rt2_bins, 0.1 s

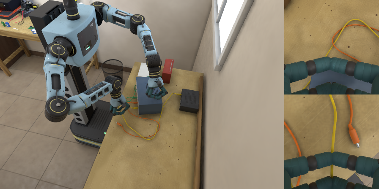R 380 -242 39, 21 -17 -96, -63 -78 0, 0, tips 19 -4 108, 19 5 108, -19 5 108, -19 -5 108. L 572 -157 139, 29 -46 -84, -86 -50 -2, 0, tips 19 3 108, 19 -6 110, -19 -5 107, -19 5 107. Base. Camera 653 -798 946, -16 62 -77, 96 28 2

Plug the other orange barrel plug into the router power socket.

0 125 133 123 130 128 138 255 128 128 128 128 128 128 128 128 128 128 128 128 128 128 128 128 128 128 255 128 128 128 128 128 128 128 128 128 128 128 128 128 128 128
